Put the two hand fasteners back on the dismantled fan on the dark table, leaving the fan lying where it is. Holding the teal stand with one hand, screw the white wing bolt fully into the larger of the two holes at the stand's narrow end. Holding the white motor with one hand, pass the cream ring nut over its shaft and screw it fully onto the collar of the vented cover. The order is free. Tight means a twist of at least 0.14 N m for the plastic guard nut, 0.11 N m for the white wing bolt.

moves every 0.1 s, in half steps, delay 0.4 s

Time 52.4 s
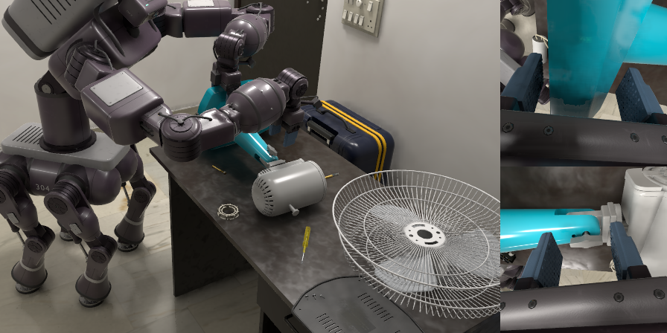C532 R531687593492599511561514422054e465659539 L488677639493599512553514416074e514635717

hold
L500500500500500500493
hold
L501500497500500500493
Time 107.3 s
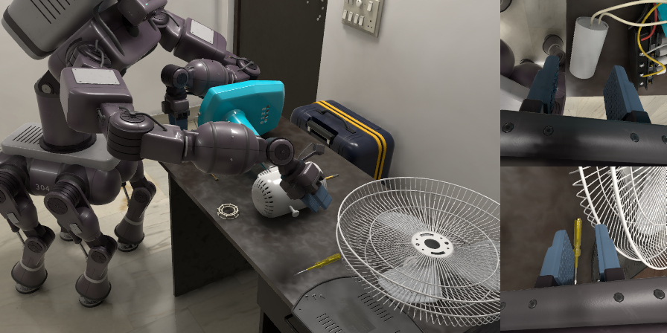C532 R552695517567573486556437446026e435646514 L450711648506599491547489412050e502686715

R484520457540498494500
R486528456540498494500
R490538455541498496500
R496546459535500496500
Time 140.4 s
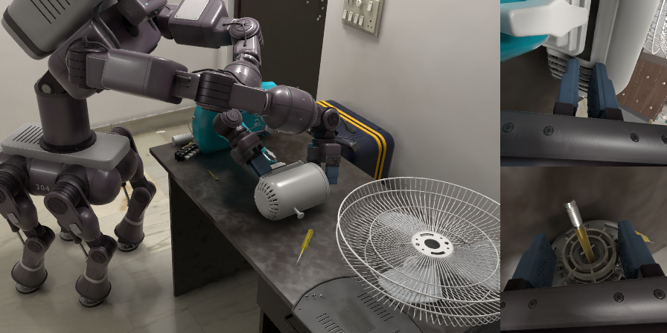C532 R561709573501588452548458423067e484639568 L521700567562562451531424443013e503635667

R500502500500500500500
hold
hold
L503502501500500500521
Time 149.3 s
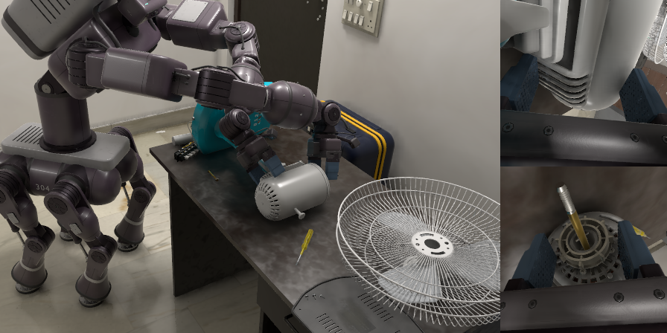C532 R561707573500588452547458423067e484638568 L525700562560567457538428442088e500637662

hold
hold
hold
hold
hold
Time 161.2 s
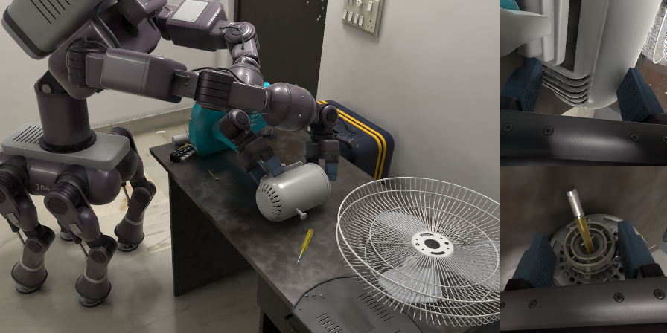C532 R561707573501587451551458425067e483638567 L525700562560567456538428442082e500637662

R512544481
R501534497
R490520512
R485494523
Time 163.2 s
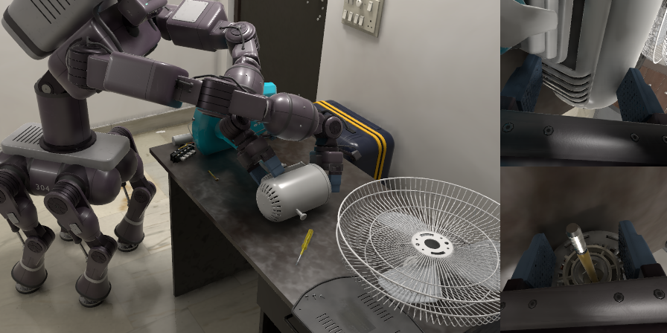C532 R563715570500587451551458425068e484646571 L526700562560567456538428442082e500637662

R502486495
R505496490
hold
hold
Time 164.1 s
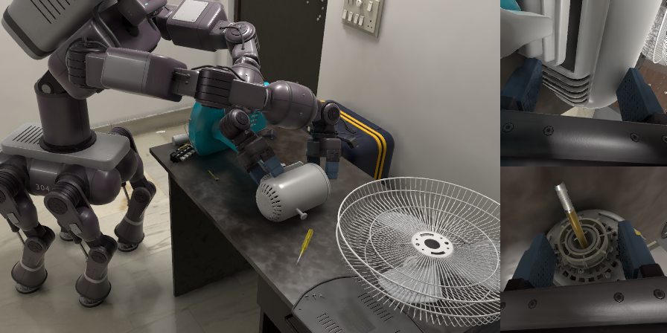C532 R561706572500587451551458425067e483638568 L525701562560567456538428442082e500637662

R504510494
R502506499
hold
R500502500500500500497
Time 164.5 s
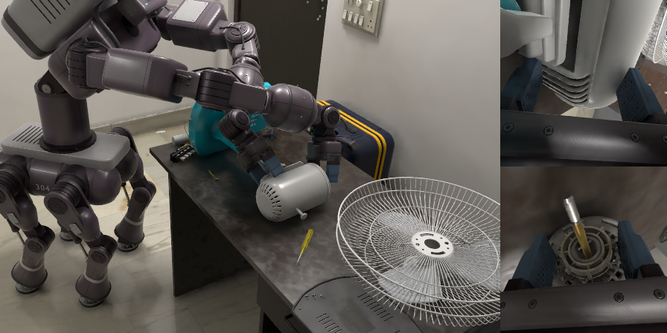C532 R562710572501587450553458427067e484641570 L525701562560567456538428442082e500637662

hold
hold
hold
R502500499500500500497
hold
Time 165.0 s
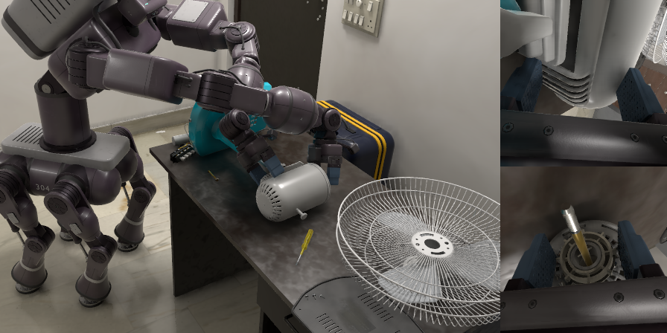C532 R562711572500586450554458427067e484642571 L525701562560567456538428442082e500637662

R500502500500500500497
hold
hold
hold
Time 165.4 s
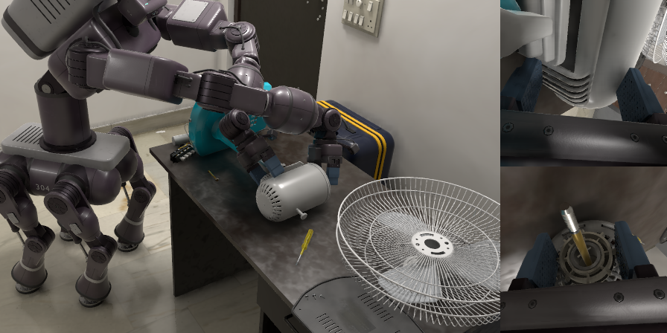C532 R562711572500586450554458427061e484642571 L525701562560567456538428442082e500637662

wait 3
R501502497500502500500 L503506503
R503502497500504500500 L502506506
R504502494500508500500
R505502492500510500500 L501506508
R505502492500510500500 L501504508
R505502492500508500500 L501504508
R505502492499508498500 L500502506
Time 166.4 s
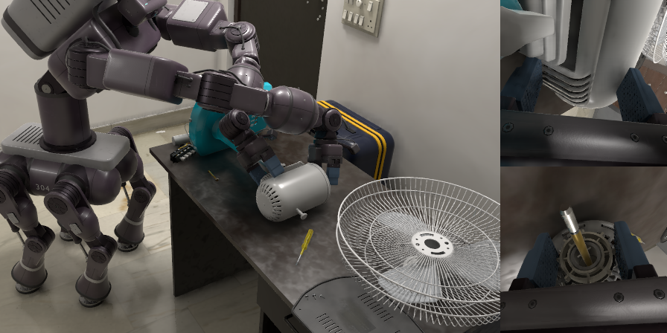C532 R562711571499586450552458426060e484642571 L525701562560567456538428442082e500637662

R504500492499508498500 L500502504
R502500495
R501500497500502500511
hold
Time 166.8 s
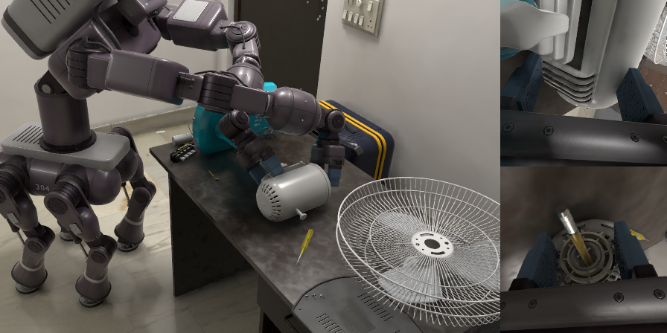C532 R563711570495586450548458423060e485644574 L525701564560567456538428442082e500637663

hold
hold
hold
hold
hold
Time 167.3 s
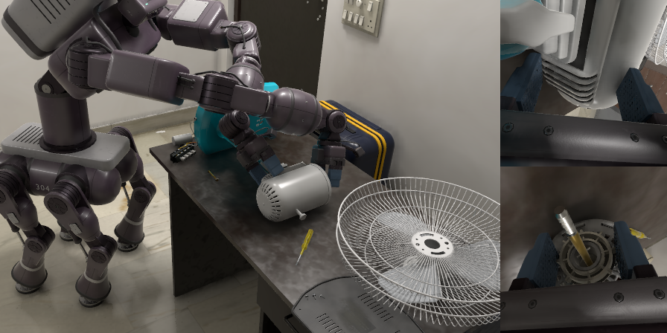C532 R563711570494586450546458422060e485644575 L525701564560567457538428442082e501637663

R500492504503498497500
R496482508504498494500
R495476508502498495500
R495480508
R496488506
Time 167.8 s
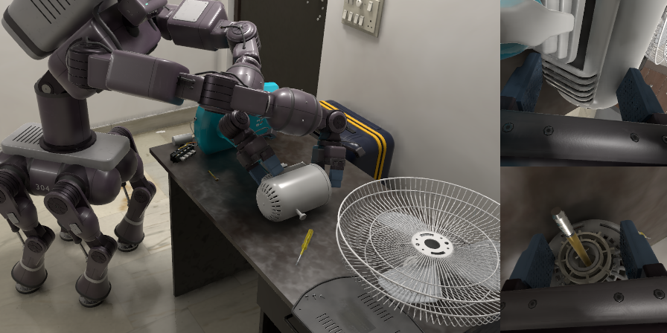C532 R563711569495586450546458422071e485644574 L525701564560567457538428442082e501637663

hold
R500500500
hold
R500502500500500500497 L500500500500500500511
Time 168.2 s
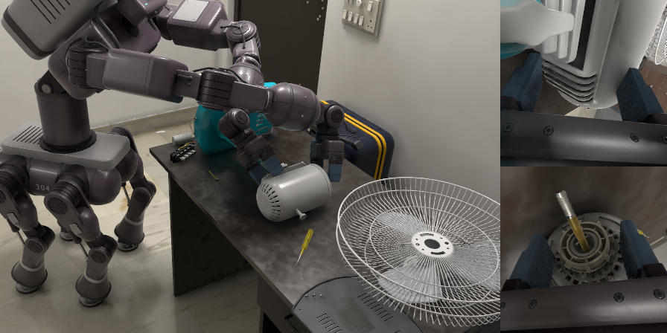C532 R563707571498587451546457422071e484640570 L525701564560567457538428442081e500637663

R500500500
R500500500500500500496
hold
hold
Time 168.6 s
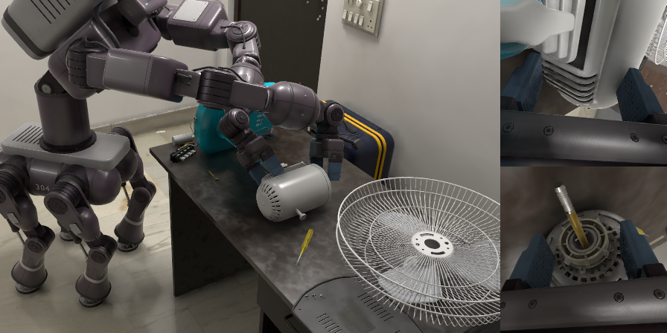C532 R562706571498587451546457422071e484640570 L525701564560567456538428442082e501637663

Re502490506
Re504482511
Re505478513
Re503480514
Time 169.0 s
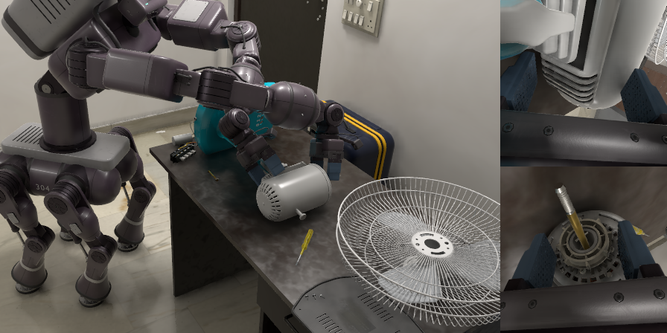C532 R562706571498587451546457422067e484640570 L525701564560567456538428442093e501637663

Re503482514 L500502500
R500500500500498500500 L504500494501500502500
R498500501501492502500 L510496486503502503500
R499500498501490502500 L512494481505502502500
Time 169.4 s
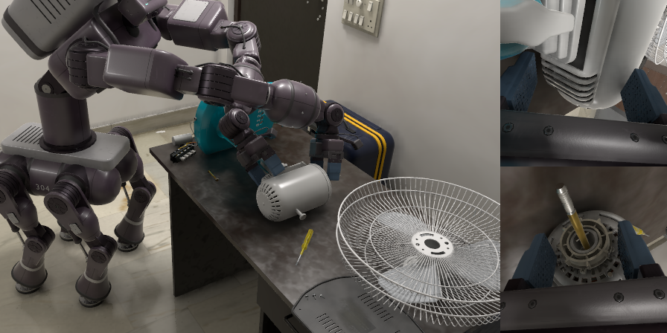C532 R562706571498587451546457422067e485637572 L525701564560567456538428442093e501637663

R504496492 L510498486
R509502488 L506504493
R511522483
R512540481
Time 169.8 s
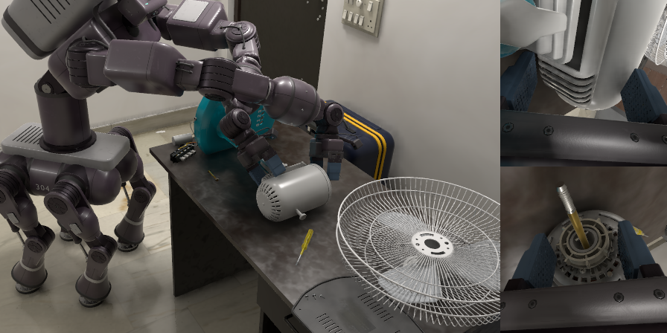C532 R562706571499587451548458423067e485634573 L526701562559568457539429441093e500637662

R511546479
R507540489498500501500
R496528506
R488510519
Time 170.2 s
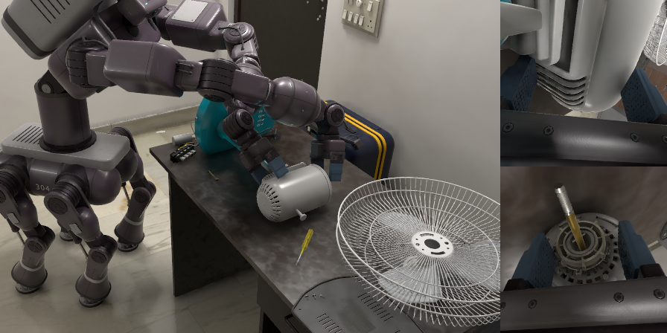C532 R564708569499587452550458424068e485638574 L527701561559569457538430440093e499637661

R487482522
R484466521500502500500
R486460520
R490464512
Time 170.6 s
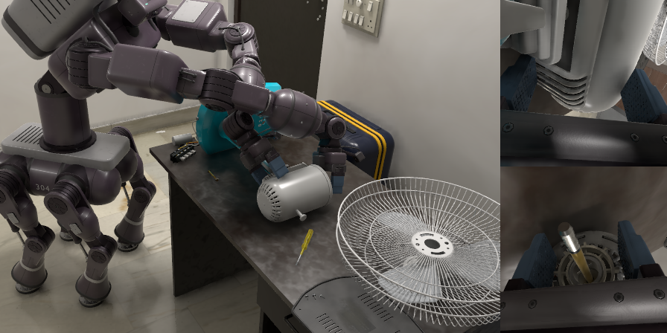C532 R564715568499587451550458424067e486643576 L527701561559569457538430440093e499637661

R502474495
R514492480
R516518479
R512538481 L503504501
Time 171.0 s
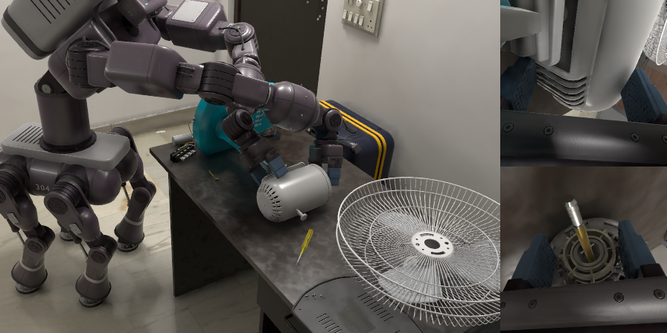C532 R562709571499587450550457424068e485636573 L527701560559569457539430440093e499637661

R512544481498500501500
R507538489
R498528505
R487510517
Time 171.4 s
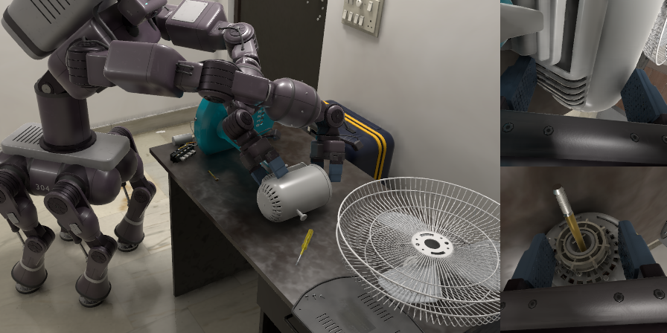C532 R563708570499587451549458424068e485636574 L527701561559569457539430440093e499637661

R485482523500500500500
R485466523
R486460520
R490464512
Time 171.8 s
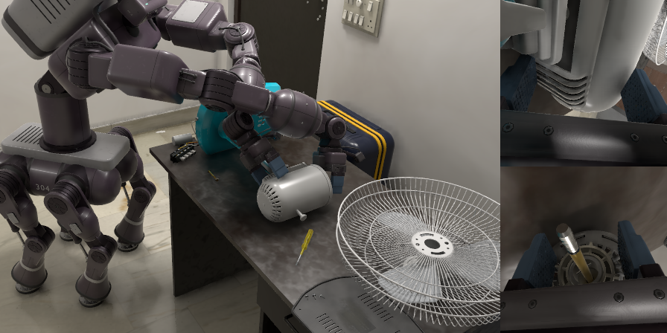C532 R564715568498587450550458424067e486643576 L527701561559569457538430440093e499637661

R502474495
R514492480
R515518477
R512538481
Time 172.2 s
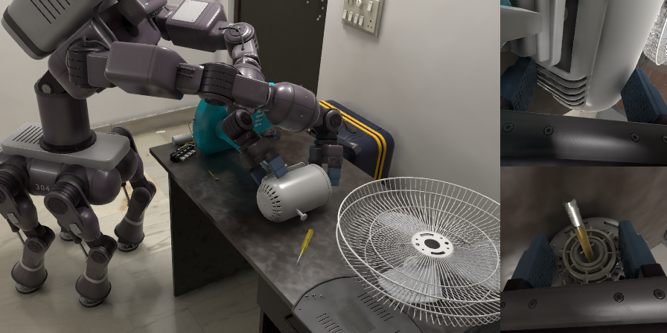C532 R562708572498587450550457424068e485635573 L527701561559569457539430440093e499637661

R514544480498500501500
R507540489
R496528506
R487508517500500500500
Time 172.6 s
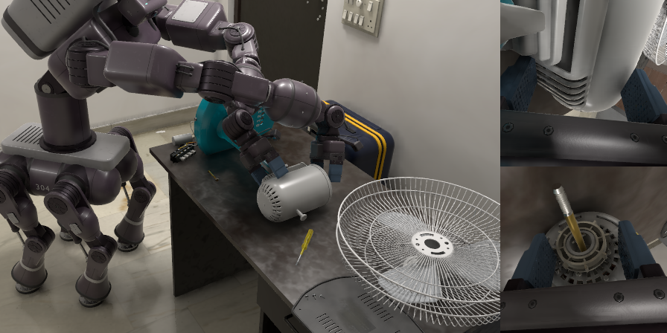C532 R563709569498587451550458424068e485639574 L527701561559569457538430440093e499637661

R486484520
R485468523e498456488
R486460520
R489464517
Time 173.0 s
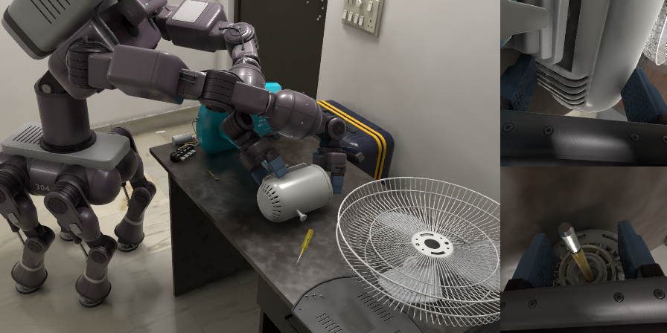C532 R564715568497587450550458424067e486644576 L527701561559568457538430440093e499637661

R497480503
R504490494
hold
hold
